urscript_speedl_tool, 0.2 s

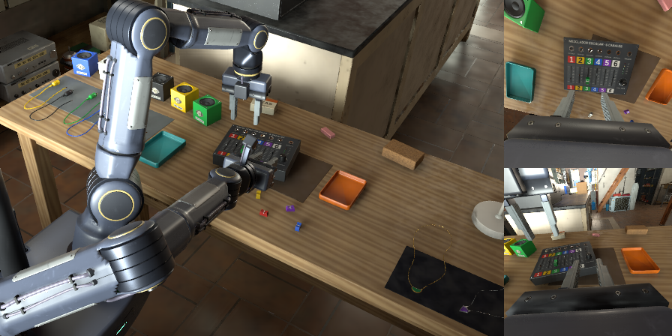R 75 806 1034, 43 31 85, 89 0 -46, 30. L 22 769 1160, 1 100 0, 95 -1 -33, 50. Camera 918, 3 63 78, 100 -5 0

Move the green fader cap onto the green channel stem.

halt
